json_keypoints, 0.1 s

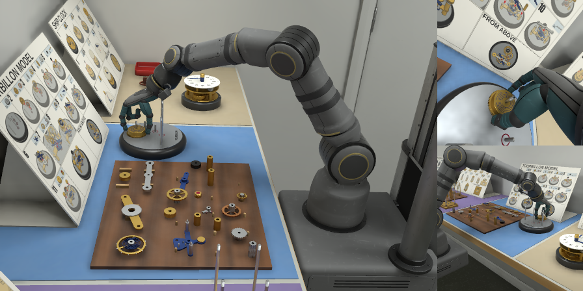R 539 -220 895, 2 8 -100, 96 -29 -1, 33, tips 12 7 104, 12 68 105, 5 37 54. Base. Camera 426 936 1477, -8 -88 -47, -100 6 6
{"arm": {"points": [536.1, -229.8, 1014.4, 513.3, -211.9, 895.0, 563.9, -227.4, 894.7], "thumb": [12.5, 6.9, 104.3], "index": [12.4, 67.5, 105.3], "middle": [5.2, 37.5, 53.7]}, "base": [0.0, 0.0, 0.000]}

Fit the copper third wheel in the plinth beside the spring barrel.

{"arm": {"points": [536.4, -230.5, 1037.2, 512.3, -212.2, 917.8, 565.5, -228.5, 917.5], "thumb": [12.5, 6.0, 104.3], "index": [12.4, 71.9, 105.2], "middle": [5.2, 36.8, 59.2]}, "base": [0.1, 0.0, 0.000]}
